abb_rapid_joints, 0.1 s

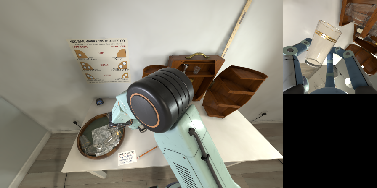R joints -43 33 113 124 -57 -28, 409 176 178, 35 -56 -75, 30 -70 65, 36, tips 0 -60 147, 7 5 147, -8 5 147. Torso joints 306. Base. Head -3 43. Camera 53 206 784, 73 -4 -68, -5 -100 0
MoveAbsJ [-43.4,33.4,112.9,123.6,-56.5,-27.8], vmax, fine, tool0;
g_MoveTo 36.1;
Set_thumb [0.0,-60.0,147.5];
Set_index [7.1,5.4,147.4];
Set_middle [-7.7,5.1,147.5];
Set_torso [305.8];
Set_base [0.0,0.0,0.0];
Set_head [-2.8,42.9];

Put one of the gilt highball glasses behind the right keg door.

MoveAbsJ [-38.4,33.3,116.9,116.7,-55.8,-34.3], vmax, fine, tool0;
g_MoveTo 21.6;
Set_thumb [0.0,-33.9,145.9];
Set_index [0.7,-8.7,140.9];
Set_middle [-1.6,-8.0,141.2];
